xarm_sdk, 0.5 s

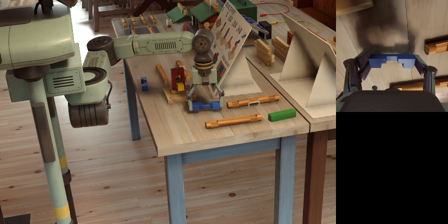R 643 233 27, 0 0 -100, 98 -22 0, 95. Base. Camera 227 -1412 852, 15 88 -45, 98 -20 -7
arm.set_servo_cartesian([643.2, 232.8, 26.9, 179.9, -0.2, 77.3])
arm.set_gripper_position(673)
base.move(0.0, 0.0, 0.0)

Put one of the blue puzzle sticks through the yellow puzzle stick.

arm.set_servo_cartesian([635.7, 258.4, 151.0, 179.9, -0.2, 80.5])
arm.set_gripper_position(622)
base.move(-0.1, 0.1, 0.0)
